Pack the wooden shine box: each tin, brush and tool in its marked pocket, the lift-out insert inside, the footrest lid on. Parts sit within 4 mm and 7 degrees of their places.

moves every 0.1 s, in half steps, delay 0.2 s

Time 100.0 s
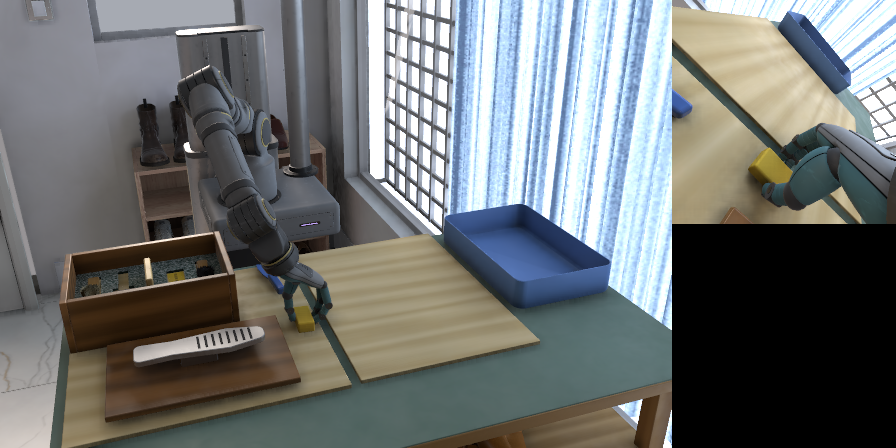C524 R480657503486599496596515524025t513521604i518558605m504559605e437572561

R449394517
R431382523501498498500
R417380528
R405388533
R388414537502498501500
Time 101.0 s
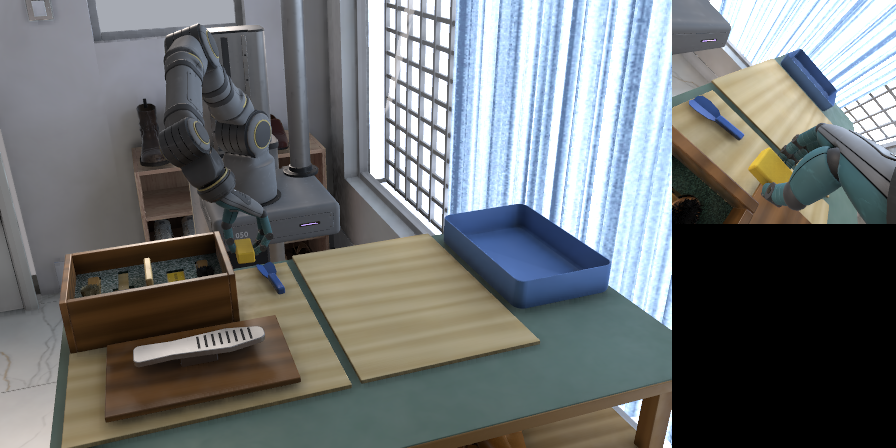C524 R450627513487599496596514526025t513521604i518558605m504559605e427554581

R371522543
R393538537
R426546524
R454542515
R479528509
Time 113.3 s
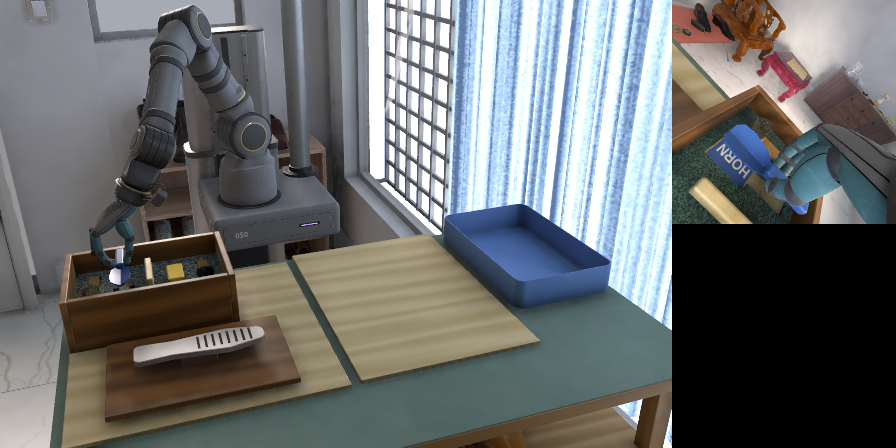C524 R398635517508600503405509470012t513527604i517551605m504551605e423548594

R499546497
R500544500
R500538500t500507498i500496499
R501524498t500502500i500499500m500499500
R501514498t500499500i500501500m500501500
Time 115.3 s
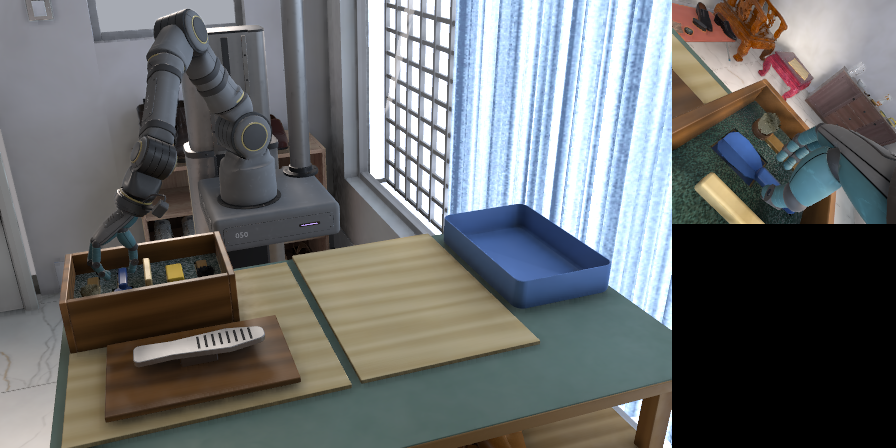C524 R398637516508600503405509470030t513519604i517562605m503561605e423549594

R501462498
R500480500
hold
hold
hold
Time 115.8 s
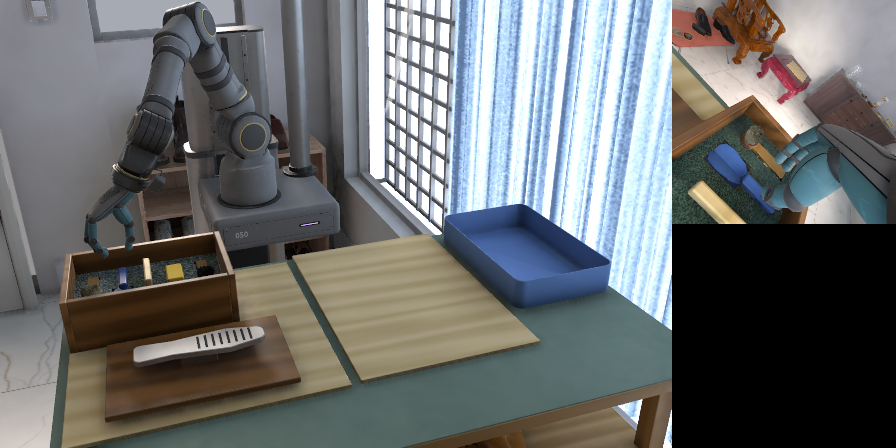C524 R398628516508600503405509469029t513519604i517560605m503560605e425547597

hold
R506498494500496500500t500494500i500506500m500506500
R511498488500490500500t500489500i500511500m500511500
R520498477500478500500t500484500i500515500m500515500
R531498467499468502500t500488500
R539498458499458502500i500507500
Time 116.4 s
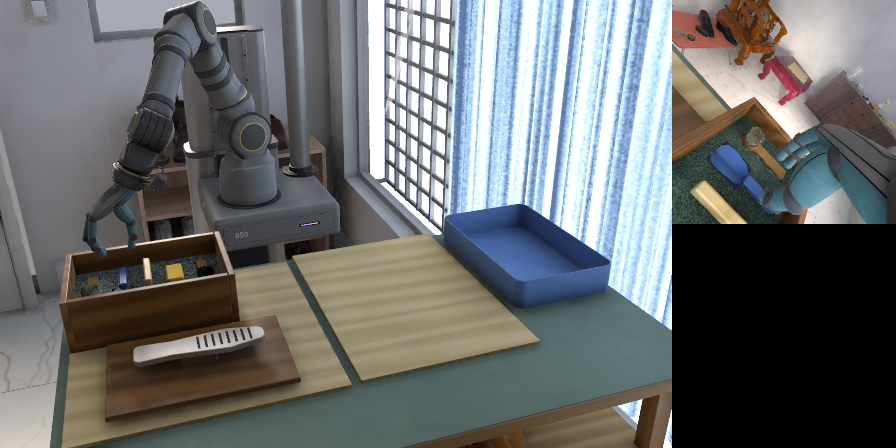C524 R399628515508600503407509466047t512510605i518569606m503569606e425547596

R546496453499452502500
R548496449499450502500
R551496449498448503500e482512487
R552498447498448503500e479514485
R550500446496448502500
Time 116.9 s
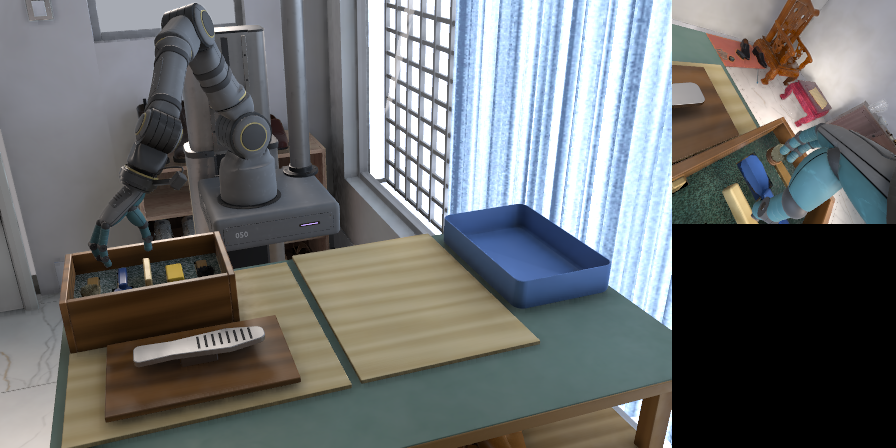C524 R407627507506600505421508439060t512503605i518576606m503576605e424548594

R550500446497448501500
R552500447497446501500
R551500449497448501500
R551502449496448502500
R551502449495448501500
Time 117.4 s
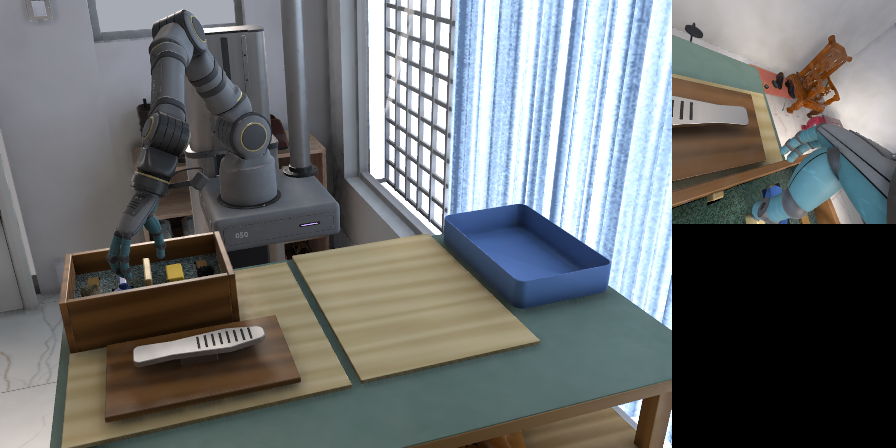C524 R417627497503600505446506416061t512503605i518576606m503576605e420551591

R550502446496448500500
R549504448496448500500
R549508448497448501500
R549520448497448501500e463554456
R552534447496446500500
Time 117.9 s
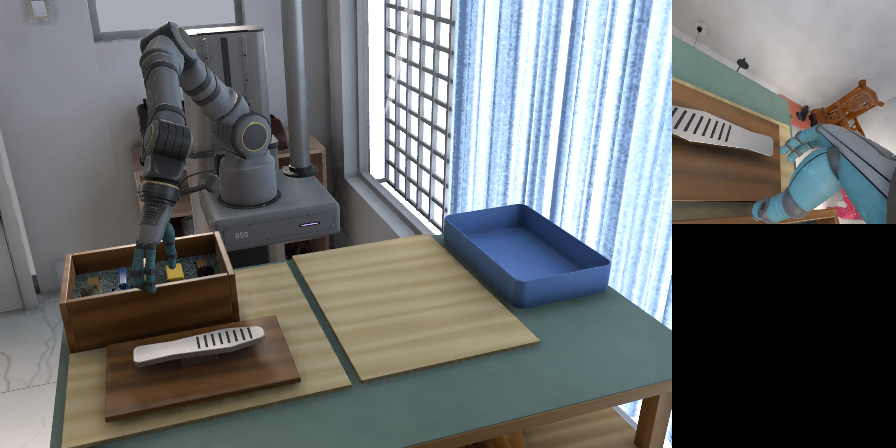C524 R426628487500600503478503403061t512503605i518576606m503576605e415557585

R549548448496448500500
R551558449496448500500
R546560453496452500500
R540556459497458498500
R531544467498468499500
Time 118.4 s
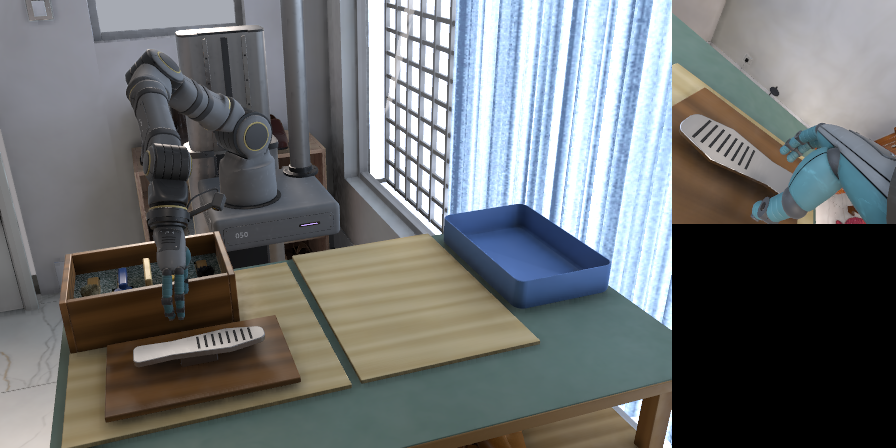C524 R436637477499600502512502401061t512503605i518576606m503576605e409570575

R522530478498476499500
R513518486
hold
hold
hold
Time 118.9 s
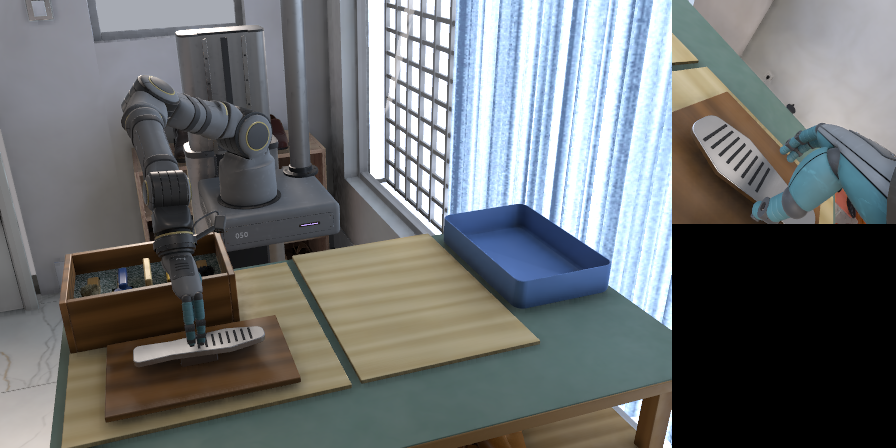C524 R440643472500600500528501404061t512503605i518576606m503576605e408578569

hold
R500508500
R500516500
R500530500
R501538498t500503500i500498500m501497500
R501538498t500505500i500496500m501495500
R503532499
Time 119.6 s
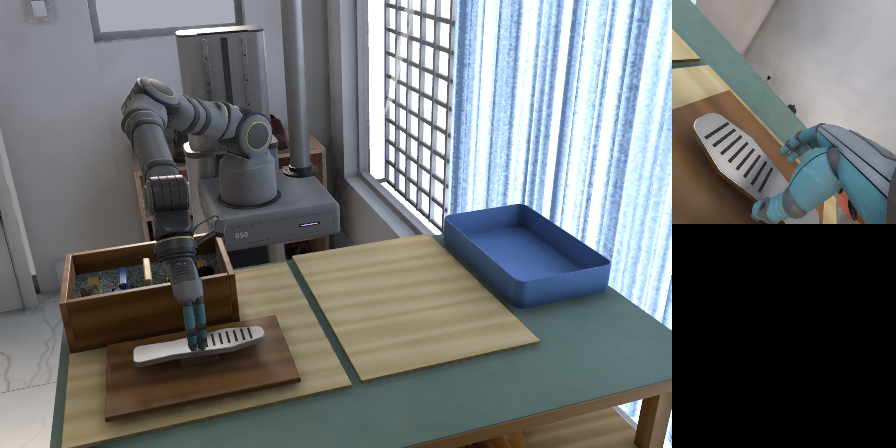C524 R440645472500600500528500404061t512503605i518576606m503576605e408579569

R500522500t500505500i500496500m500495500
Rt500499500i500496500m500495500
Rt500499500i500496500m500495500
Ri500496500m500500499
Rt500505500i500498500m500498500
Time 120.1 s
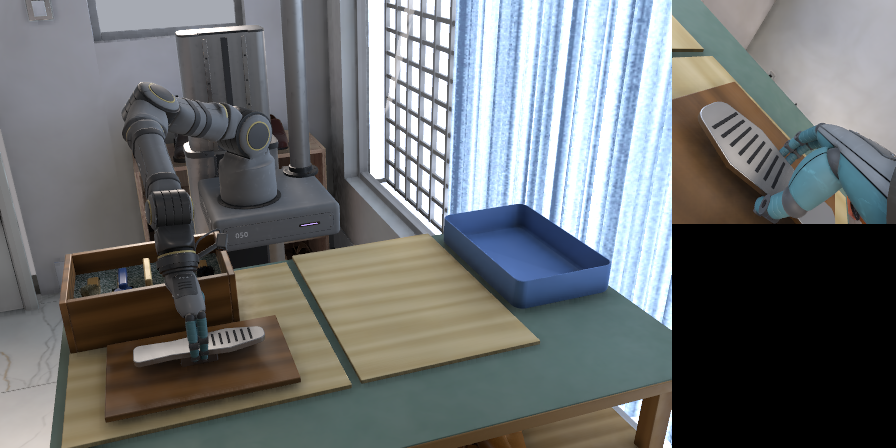C524 R440650472500600500528500404051t512506605i517570606m504569606e408581568

Rt501514499i500493499m500496499
Rt502523497i500487498m500492498
Rt502524497i500485498m500491498
Rt502525496i500484498m500490498
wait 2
R500488500
R500474500e496494507
R500448500e496486511
R500418500e498476515
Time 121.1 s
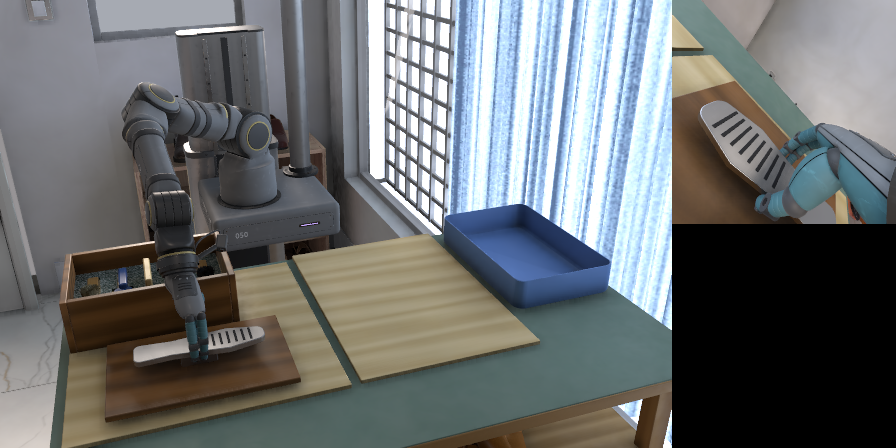C524 R440650472500600501528501404048t513508605i518568605m504568605e408581568

R500386500e502466520
R502360501498502499500e507460520
R497354505498510499500
R495366513500520500500
R489404519500534500500
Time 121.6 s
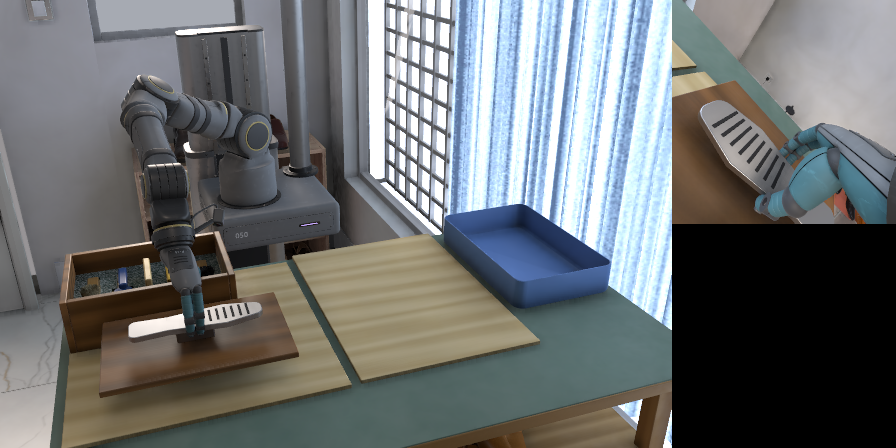C524 R440633472500600500528500404047t513508605i518568605m504568605e408575571

R486442524500544500500
R485474526500550500500
R482488527500554500500
R481494528500554500500
R481496528500556500500
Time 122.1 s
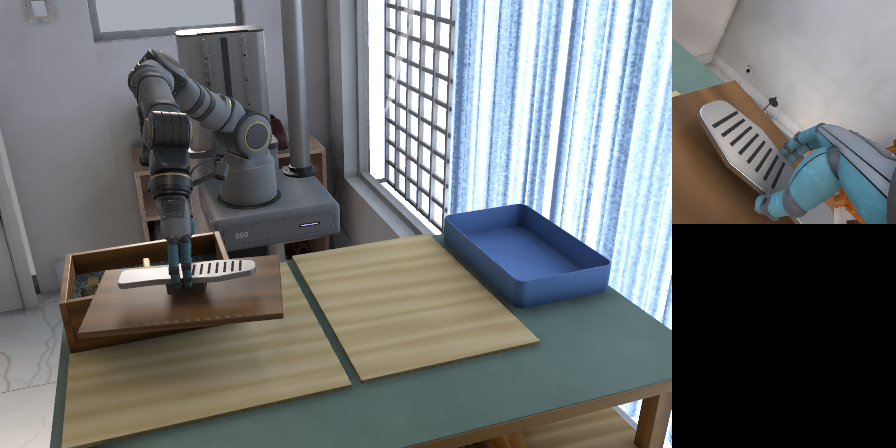C524 R438619475500600500504500400047t513508605i518568605m504568605e413563577

R481496528500556500500e536464518
R481496528500556500500
R481494528502554501500
R481494528502554501500
R481494528499554502500
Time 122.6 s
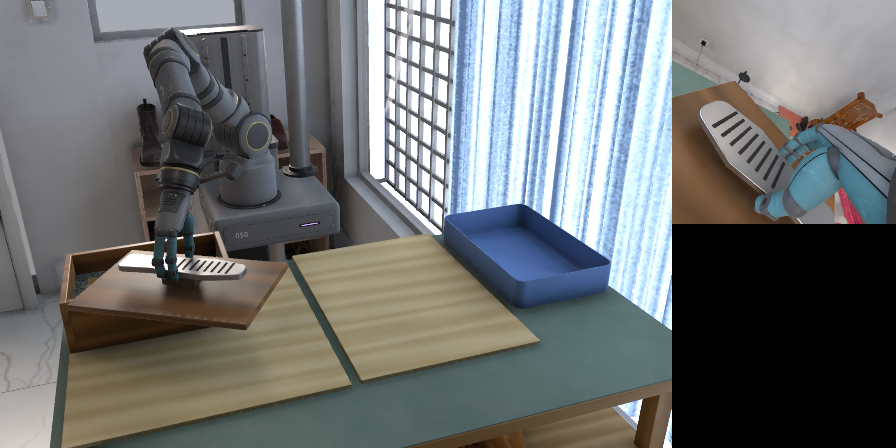C524 R434619481500600500468500405047t513508605i518568605m504568605e420556581

R481496528499556502500
R481494528499556502500
R481494528500556500500
R481494528500554500500
R479494527500554500500e512502491
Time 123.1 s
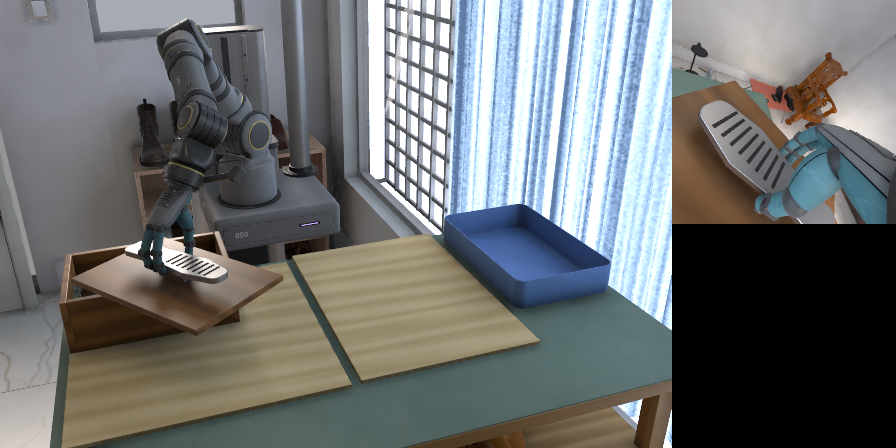C524 R431619486500600500436500423047t513508605i518568605m504568605e426553582

R481494528502554501500
R481496528502556501500
R481496528502556501500
R481496528500556500500
R481494528500554500500
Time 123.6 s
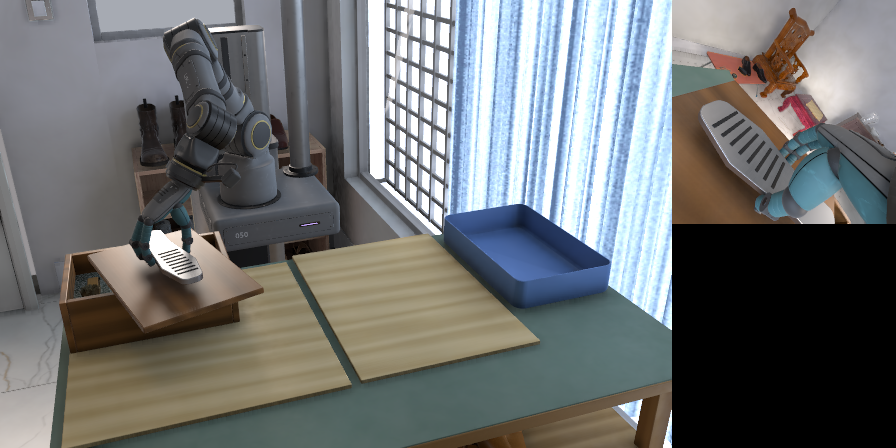C524 R427619491500600500413500451047t513508605i518568605m504568605e429554580

R481496528500554500500
R481494528500554500500
R481496528502554501500
R481494528502556501500
R481496528502556501500e498516480
